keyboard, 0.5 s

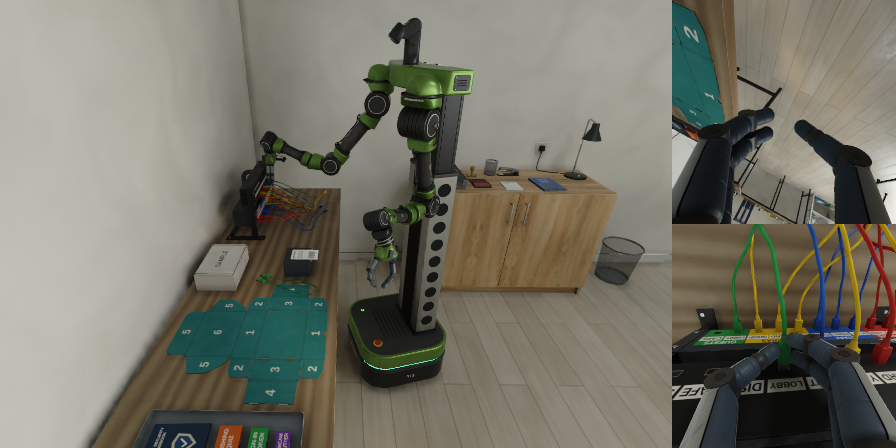R -364 725 1922, -5 99 -9, 8 -9 -99, 7, tips 0 -13 145, 12 11 146, -12 12 147. L 153 825 1103, -24 88 -41, 93 33 16, 22, tips 0 20 146, 12 -19 147, -12 -19 147. Base. Camera 1706, 0 46 89, 100 1 0

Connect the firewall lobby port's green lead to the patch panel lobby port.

R> a5 x7 L> x1
